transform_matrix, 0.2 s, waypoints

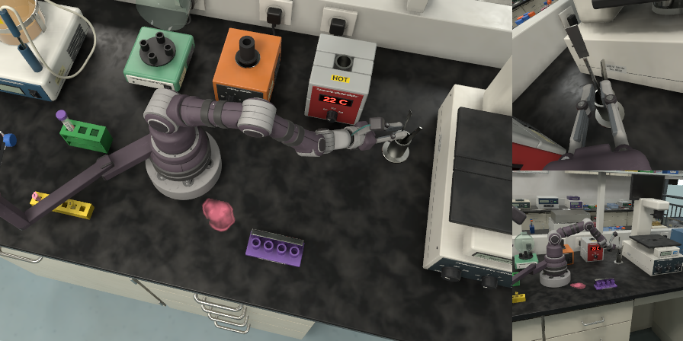R 224 411 968, 21 91 -35, 98 -22 0, 9. Camera 501 -97 1901, -35 20 -91, 53 85 -1
matrix: 0.075 0.976 0.207 0.224 0.342 -0.220 0.914 0.411 0.937 0.002 -0.350 0.968; gripper: 0.009

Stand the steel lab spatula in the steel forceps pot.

matrix: 0.075 0.975 0.207 0.224 0.343 -0.221 0.913 0.410 0.936 0.003 -0.351 0.956; gripper: 0.000
